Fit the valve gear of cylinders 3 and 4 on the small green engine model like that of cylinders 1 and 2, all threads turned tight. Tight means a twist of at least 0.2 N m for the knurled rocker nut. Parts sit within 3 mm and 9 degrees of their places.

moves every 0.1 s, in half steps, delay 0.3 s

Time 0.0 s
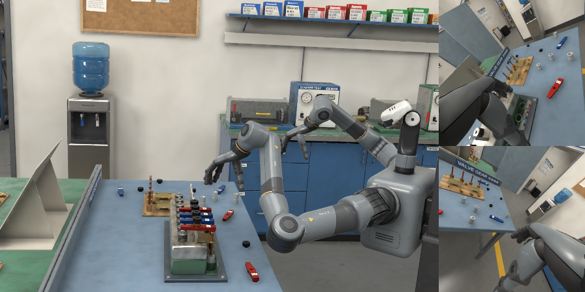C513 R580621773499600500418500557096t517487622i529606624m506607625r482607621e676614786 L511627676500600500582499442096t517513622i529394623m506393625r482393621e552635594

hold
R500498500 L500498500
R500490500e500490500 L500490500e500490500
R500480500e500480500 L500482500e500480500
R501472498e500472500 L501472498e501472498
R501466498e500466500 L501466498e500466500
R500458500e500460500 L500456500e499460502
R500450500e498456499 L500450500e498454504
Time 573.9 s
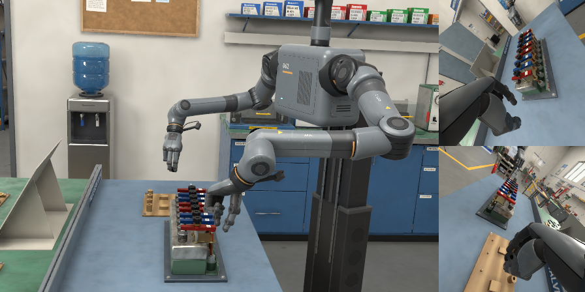C513 R462634745500600500491500400017t516530623i525563625m506563624r486542557e544568795 L506619566487599489566500425013t516474623i525433625m506457574r487460567e611557570

R526476421500462500500
R526476421498464499500
R526476421498464499500
R525476423500464500500
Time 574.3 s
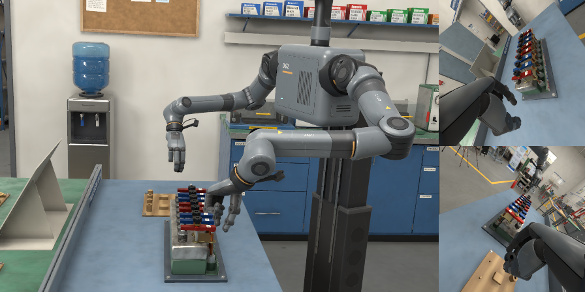C513 R467628728500600500519500402017t516530623i525563625m506563624r486542557e537568794 L506619566487599489566500425013t516474623i525433625m506457574r487460567e611557570

R524474420500464500500
R524474420498464499500
R526476421498462499500t502509498m500496499
R526476421500464500500
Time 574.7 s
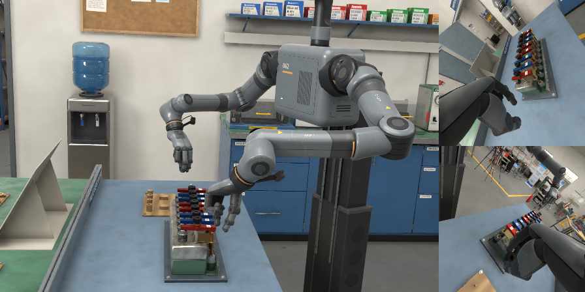C513 R473623711500600500545500411017t516530623i525563625m506563624r486542557e527569789 L506619566487599489566500425013t516474623i525433625m506457574r487460567e611557570

R524478425500466500500
R521488437500470500500
R516502450498476499500
R510522471498488499500
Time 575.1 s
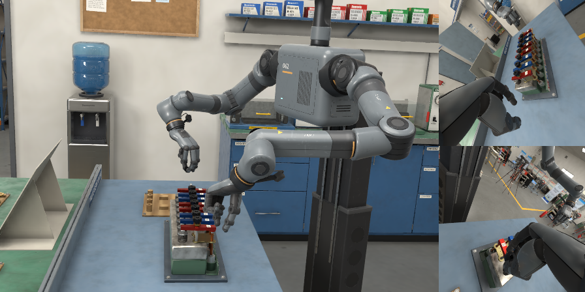C513 R478618693500600500568500427017t517530623i525563625m506563625r486542557e515571779 L506619566488599489566500425013t516474623i525433625m506457574r487460567e611557570

R504536493
R501532503
R501518503
R500508500499500502500
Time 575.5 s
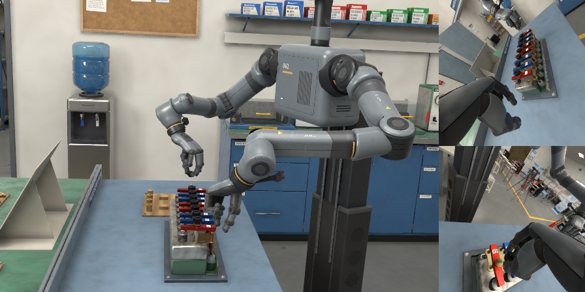C513 R481620684500600500578500438017t517530623i525563625m506563625r486542557e508574770 L506619566487599489566500425013t516474623i525433625m506457574r487460567e611557570

hold
R500500500
hold
hold
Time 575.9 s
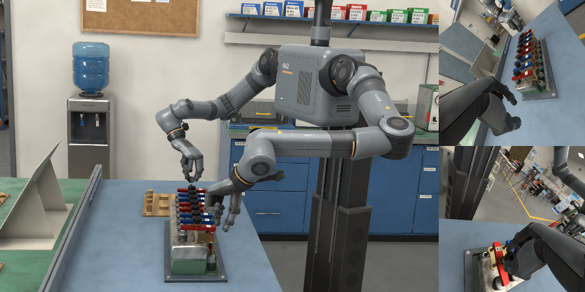C513 R481624684500600499578500438017t517530623i525563625m506563625r486542557e509575770 L506619566487599489566500425013t516474623i525433625m506457574r487460567e611557570

hold
hold
R502504501
R503508504497500501500
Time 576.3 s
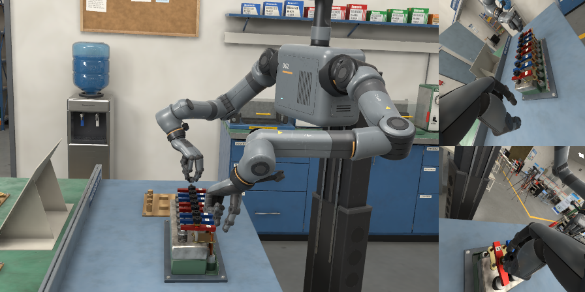C513 R481624684500600499578500438017t517530623i525563625m506563625r486542557e509575770 L506619566487599489566500425013t516474623i525433625m506457574r487460567e611557570

R503510504
R502510501
R500510500
R500508500500508500500
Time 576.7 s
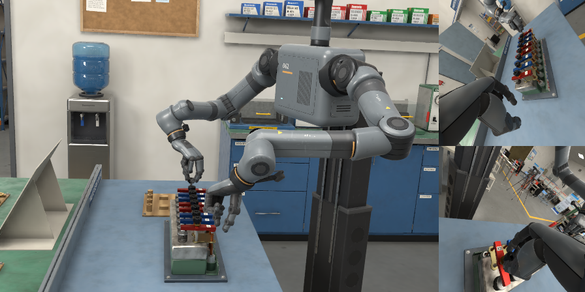C513 R481625685500600498578499438017t517530623i525563625m506563625r486542557e510575770 L506619566487599489566500425013t516474623i525433625m506457574r487460567e611557570

R501506498502546501500
R502502501502586501500
R502502501499604502500e594522545
R502502501499608502500
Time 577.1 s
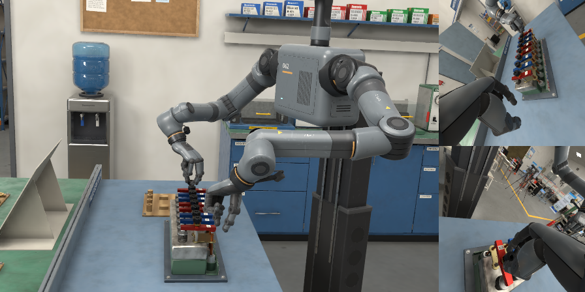C513 R481627685499600498574499432017t517530623i525563625m506563625r486542557e511576771 L506619566488599489566500425013t516474623i525433625m506457574r487460567e611557570

R501502498500612500500e614538510
R501502498500612500500
R501502498499610502500e627556452
R501502498501610503500
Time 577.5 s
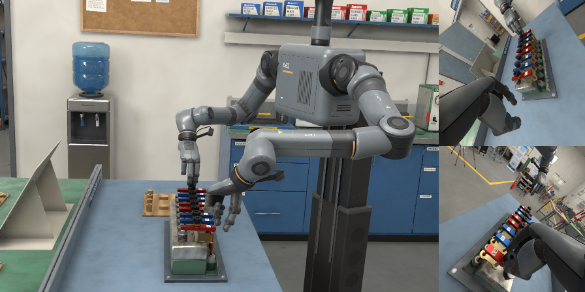C513 R482627685498600500506500400017t516530623i525563625m506564625r486542557e528580779 L506619566487599489566500425013t516474623i525433625m506457574r487460567e611557570

R500502500501610503500
R500504500502612501500e595534391
R500502500502612501500e539522417
R500502500502610501500e479518449
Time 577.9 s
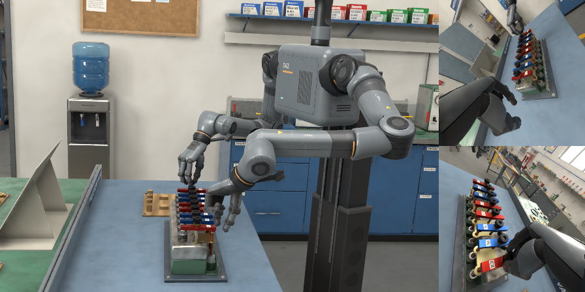C513 R481627684499600501430500428017t517530623i525563625m506564625r486542557e554591769 L506619566487599489566500425013t516474623i525433625m506457574r487460567e611557570

R498504499502610501500e441518457
R497504501502610501500e428516444
R496502503502610501500e454512412
R499502502502604501500
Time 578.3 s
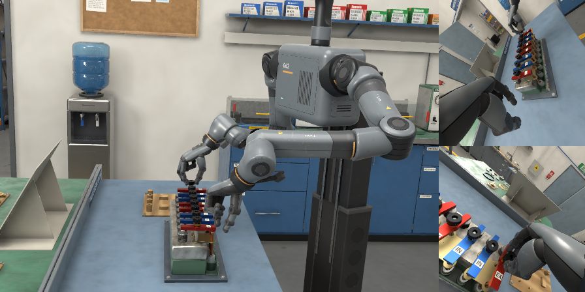C513 R481627684501600502400501503017t517530623i525564625m506564625r486542557e563597752 L506619566487599489566500425013t516474623i525433625m506457574r487460567e611557570

R502502501503566499500
hold
R501502503501504498500
hold
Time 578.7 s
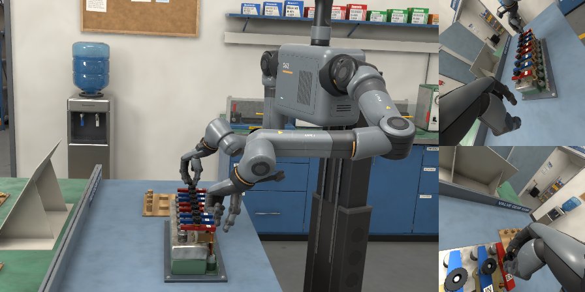C513 R481627684501600502430500571017t517530623i525563625m506563625r486542557e554599735 L506619566487599489566500425013t516474623i525433625m506457574r487460567e611557570

Rt500507498i500496498m500497499
R502502501500498500500t500502500i500499500m500499500
R501502503t500499500i500501500m500501500
R501502503500496500500t500499500i500501500m500502500
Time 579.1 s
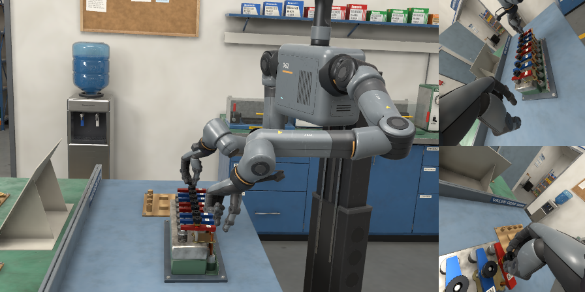C513 R481627684502600502433500574017t517530624i525563625m506563625r486542557e554599731 L506619566487599489566500425013t516474623i525433625m506457574r487460567e611557570

R501502503500486500500t500498500i500502500m500502500
R500500500500454500500t500498500i500503500m500503500e495500558
R500498500498422499500t500497500i500503500m500503500
R502498501498406499500t500498500
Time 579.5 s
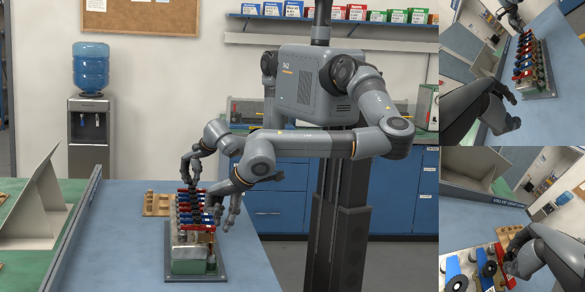C513 R481627684502600502431500573020t517528624i525565625m506564625r486542557e554599732 L506619566487599489566500425013t516474623i525433625m506457574r487460567e611557570

R504498502497402501500t500499500i500502500r500499504e485476620 L501498503
R504498502497402501500i500501500r500499505
R502498501496402498500t500501500r500499505
R500498500496402498500i500499500r500499505e452442605
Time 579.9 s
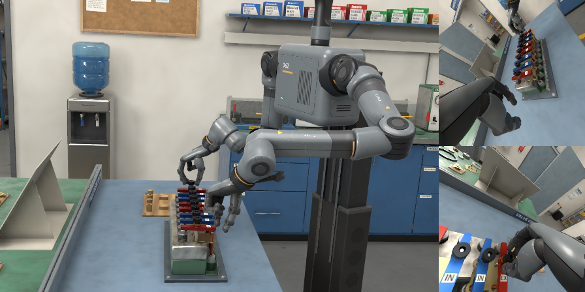C513 R481627684501600502403500524026t517525624i525568625m506568625r486542557e553598748 L506619566487599489566500425013t516474623i525433625m506457574r487460567e611557570

R500496500498402499500r500499505
R499496502498402499500
R499498502498400499500
R497498501498402499500r500500501
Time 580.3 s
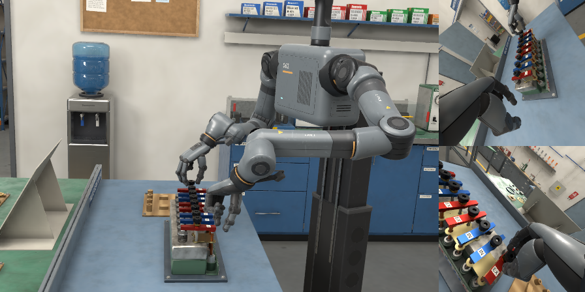C513 R482628684500600502412501452026t517526624i525568625m506568625r487541563e546589773 L506619566487599489566500425013t516474623i525433625m506457574r487460567e611557570

R497496501499402497500
R496496500499402497500e392402502
R495498502499404497500
R496496500499404497500e428468461
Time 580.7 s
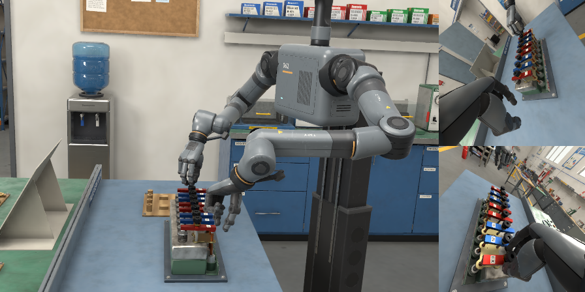C513 R482628685500600502468502405025t517526624i525568625m506568625r487540566e527570788 L506619566487599489566500425013t516474623i525433625m506457574r487460567e611557570

R498494499497410496500
R501496498497442496500
R501498498498478499500
hold
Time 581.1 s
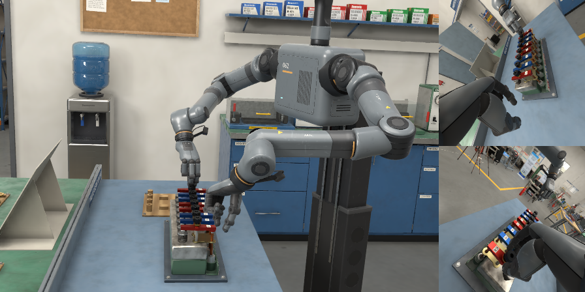C513 R481627685500600501538501407025t517526624i525568625m506568625r487540567e507555785 L506619566487599489566500425013t516474623i525433625m506457574r487460567e611557570

hold
R500498500
hold
hold
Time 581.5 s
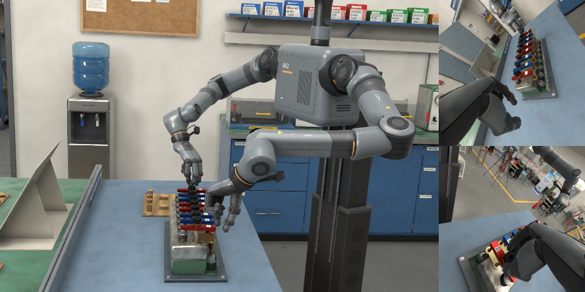C513 R482627685500600500553500415025t517526624i525568625m506568625r487540567e503556781 L506619566487599489566500425013t516474623i525433625m506457574r487460567e611557570

R497498501
R497498501
hold
hold
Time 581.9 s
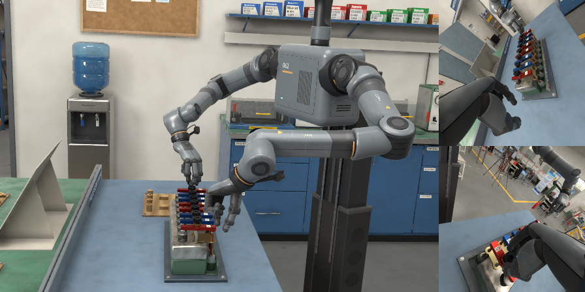C513 R481627685501600500553500415025t517526624i525568625m506568625r487540567e503556781 L506619566487599489566500425013t516474623i525433625m506457574r487460567e611557570

Rt500503500i500496500m500497500
R500500500500502500500t500505500i499494500m500495500
R500500500500506500500t500505500i500497500m500494500
R500500500500516500500t500502499i500498499m500499499
R499502502502546501500t501506498i500496498m500498498r500500498
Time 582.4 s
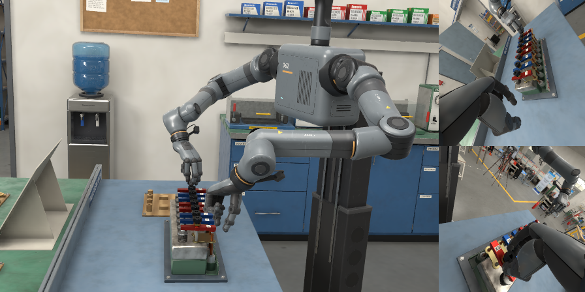C513 R481627685501600500553500415023t517527624i525567625m506566625r487540567e503556781 L506619566487599489566500425013t516474623i525433625m506457574r487460567e611557570

R501502503502578501500t501508497i500495498m500498498r500500497
R502500501499594502500
R503500499499596502500t501507498i499494498m500497499r500500497e578546532
R504500497499596502500t501508498i499493498r500500497
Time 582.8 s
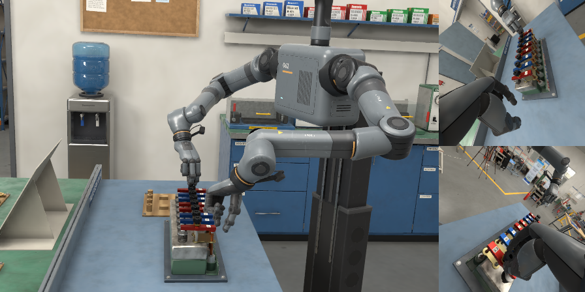C513 R481627685501600502530501405019t517530623i525566625m506564624r487540566e505555783 L506619566488599489566500425013t516474623i525433625m506457574r487460567e611557570

R501500498499596502500t502509498m500496499
R501500498499596502500r500500497
R501500498501598503500
R501500498501598503500r500501497
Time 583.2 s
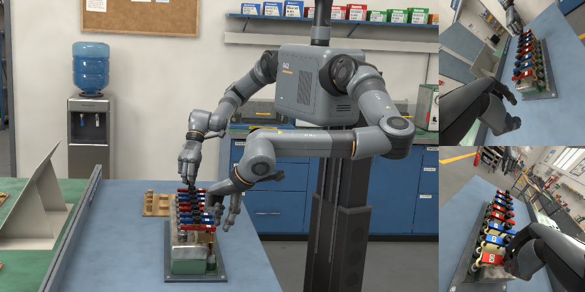C513 R481627685501600501460501408018t516530623i525565624m506564624r487540562e520564789 L506619566487599489566500425013t516474623i525433625m506457574r487460567e611557570

R499500497502598501500
R498500499502596501500
R498500499502596501500r500501498e538554394
R498500499502598501500
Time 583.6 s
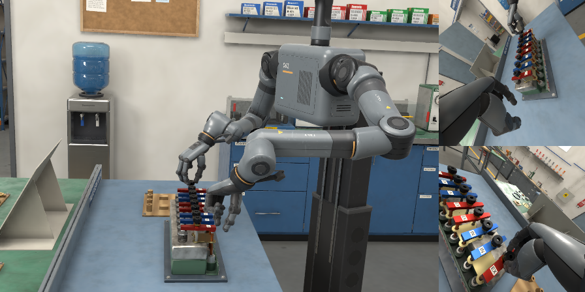C513 R481627684501600500409501458017t516530623i525564624m506564624r487541559e542585778 L506619566487599489566500425013t516474623i525433625m506457574r487460567e611557570

R498500499502596501500
R498500499502596501500e509520384
R498500499503588499500
R498500499501556498500
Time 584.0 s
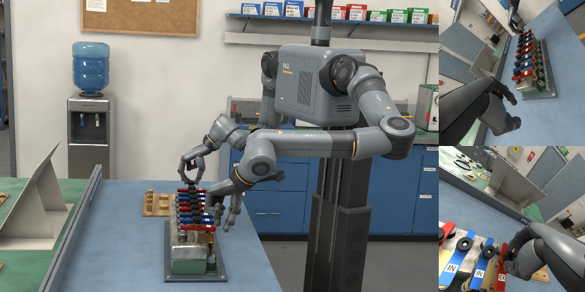C513 R481627684501600500404501529017t516530623i525564624m506563624r487542557e551597755 L506619566487599489566500425013t516474623i525433625m506457574r487460567e611557570

hold
Rt503510497i500495499r500501500
hold
R500500500t502508498i500497499m500498499
